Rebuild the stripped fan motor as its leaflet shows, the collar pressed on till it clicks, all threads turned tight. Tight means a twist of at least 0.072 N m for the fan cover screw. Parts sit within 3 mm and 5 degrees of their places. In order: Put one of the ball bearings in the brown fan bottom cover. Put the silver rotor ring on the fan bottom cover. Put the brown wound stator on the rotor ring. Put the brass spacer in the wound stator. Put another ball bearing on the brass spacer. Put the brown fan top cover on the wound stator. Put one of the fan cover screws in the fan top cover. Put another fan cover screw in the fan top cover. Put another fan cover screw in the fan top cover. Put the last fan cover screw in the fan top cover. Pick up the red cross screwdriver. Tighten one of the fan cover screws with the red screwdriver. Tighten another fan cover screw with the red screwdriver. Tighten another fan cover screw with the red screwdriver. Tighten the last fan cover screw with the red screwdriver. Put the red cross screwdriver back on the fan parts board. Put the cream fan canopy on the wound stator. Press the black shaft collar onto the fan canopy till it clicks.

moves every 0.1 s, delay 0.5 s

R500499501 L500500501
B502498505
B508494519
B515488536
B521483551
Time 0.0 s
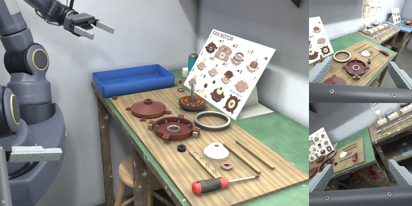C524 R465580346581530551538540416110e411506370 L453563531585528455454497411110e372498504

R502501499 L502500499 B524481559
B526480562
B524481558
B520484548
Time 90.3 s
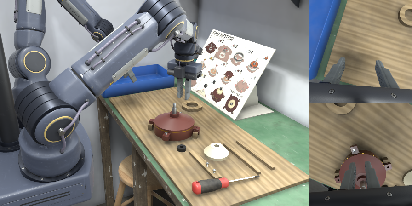C524 R523616511500600500581500441018e500533440 L472616561540588525555500416059e398505538

R509513448500528500500
R509513449500527500500e494491479
R509513448500527500500
R508512450500526500500
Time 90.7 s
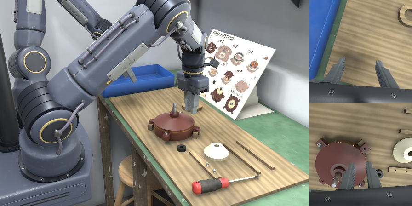C524 R527621490500600500551500414021e501527425 L473616561539588525555500416059e398505538

R507512452499525500500
R506511459499522500500
R505511473500514500500
R502510486500507500500
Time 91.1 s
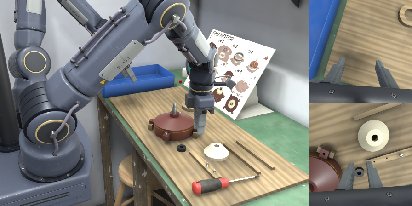C524 R531627467500600501512501401024e498522413 L473615561539588525555500416059e398505538

R500506495
hold
hold
R499499499
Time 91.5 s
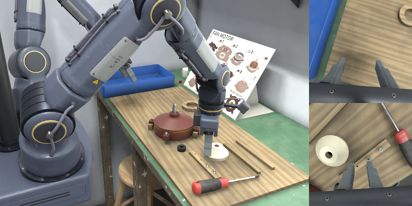C524 R535633447500600500475500403024e497520405 L473615561539588525555500416059e398504538

R499500499
R498504500
R497509502
R498509501
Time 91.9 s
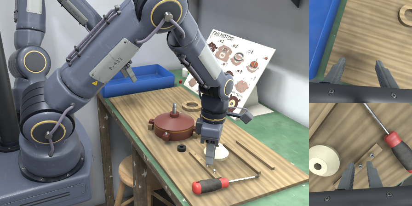C524 R536636444500600500469500405024e497521404 L473615561539588525555500416059e398504538

R499507500
hold
R499501500
hold
R499499500500500500476
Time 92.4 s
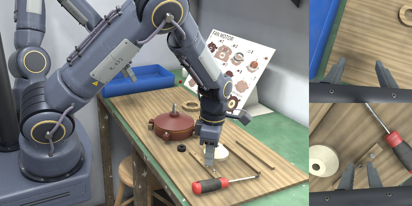C524 R535638444500600500469500405024e498522405 L473615561539588526555500416059e398504538

hold
hold
hold
R500500499
hold
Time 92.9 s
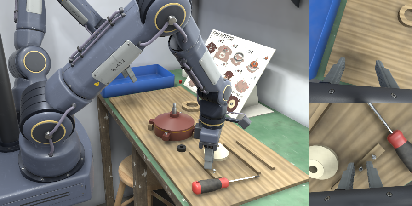C524 R535640444500600500469500405024e499523405 L473615561539588526555500416059e398504538

hold
hold
R499489500
R499479505
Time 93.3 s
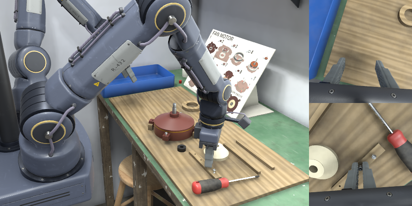C524 R535640444500600500469500405008e499523405 L473615561539588526555500416059e398504538

R499478522500499500500
R498483541500498500500
R498487551500497500500
R498488554500497500500
R497489555500497500500
R497490553500497500500e508514528
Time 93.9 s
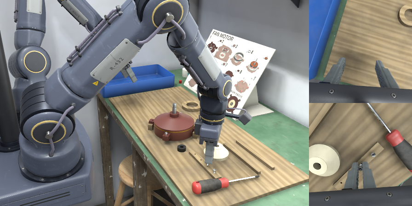C524 R535636445500600500469500405008e497521405 L473615561539588526555500416059e398504538

R498490550501497500500
R499492544
R498497531500499499500
R498503516500499499500
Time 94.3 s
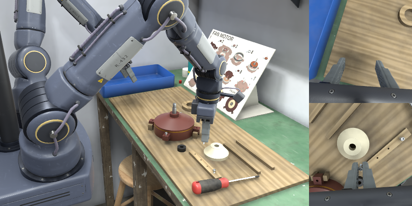C524 R535629466500600500473500404008e499523415 L473615561539588526555500416059e398504538

R500503505
R500501501
hold
hold
